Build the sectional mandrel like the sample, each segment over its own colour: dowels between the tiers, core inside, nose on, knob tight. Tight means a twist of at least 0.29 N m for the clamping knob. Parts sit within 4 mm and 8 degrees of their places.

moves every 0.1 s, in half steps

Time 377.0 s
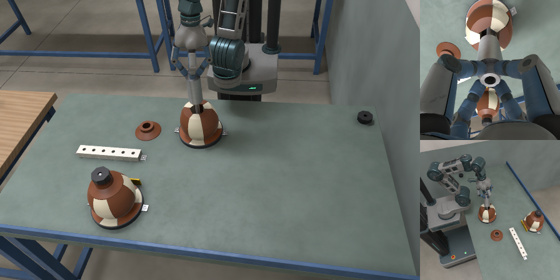C548 R472661471491599486512488401025t500479657i522500657m500522658r478500657e515613538

R500508500i465502477r535502477
R499510503i465502477r535502477
R501510502i465502476m500463475r535502476
R501508502i465502476r535502476e468504517
R500506500i465502477r535502477e467504515
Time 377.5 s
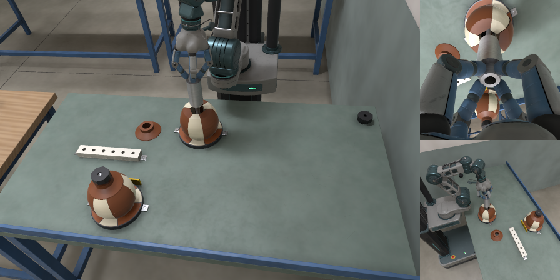C548 R472664471491599486512487402025t500479657i522500657m500522657r478500657e509614542

R498508501i465502477r535502477e479504511
R500510500i465502477r535502477e487504509
R500510500i464502477r535502477e487502509
R498508501i464502477r535502477e489502508
R500508500t500521489i464502477r535502477e490502507
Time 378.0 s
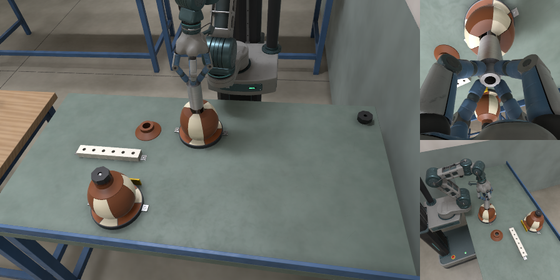C548 R472667471491599486512488401025t500479657i522500657m500522657r478500657e504615544

R500508500i464502477r535502477e490504507
R500508500i464502477r535502477e490502507
R500508500i464502476r535502476e492502507
R501508502i464502476r535502476e494502506
R501508502i464502476r535502476e494502506
